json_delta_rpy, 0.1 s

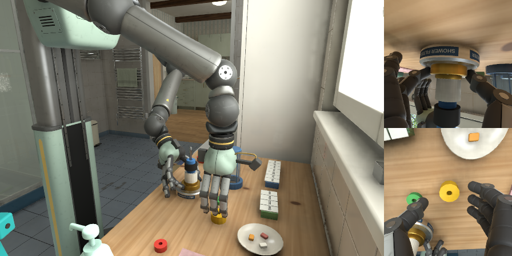R 640 -189 56, 0 0 -100, 0 -100 0, 64, tips 0 -42 145, 23 40 147, 0 40 147, -23 40 147. L 512 -87 35, 70 -34 -62, 43 90 0, 52, tips 0 37 144, 23 -78 145, 0 -33 146, -23 -78 145. Base. Camera 773 -702 385, -36 90 -25, 93 38 0

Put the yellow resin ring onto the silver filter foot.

{"right": {"position": {"x": -0.7, "y": -0.1, "z": -10.2}, "grip": 0.43, "thumb": {"thumb_x": 0.0, "thumb_y": 4.0, "thumb_z": 0.0}, "index": {"index_x": 0.0, "index_y": -3.0, "index_z": 0.0}, "middle": {"middle_x": 0.0, "middle_y": -4.0, "middle_z": 0.0}, "ring": {"ring_x": 0.0, "ring_y": -3.0, "ring_z": 0.0}}, "left": {"grip": 0.30}}
